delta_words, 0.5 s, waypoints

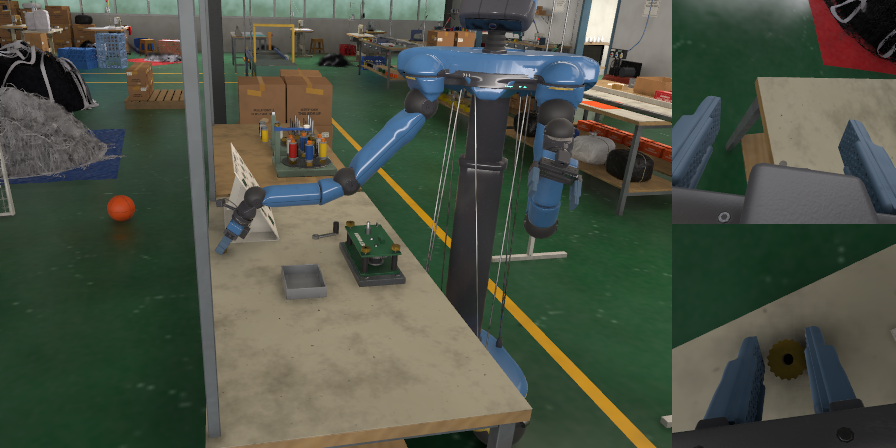R -370 800 1756, -55 84 4, 7 0 100, 33. L 541 432 1295, -27 54 -80, -96 -25 15, 94. Base. Camera 1621, 1 37 93, 100 -3 0

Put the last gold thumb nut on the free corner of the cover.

R right 1 up 9 tipaway 0 close 33 L right 0 B500500500
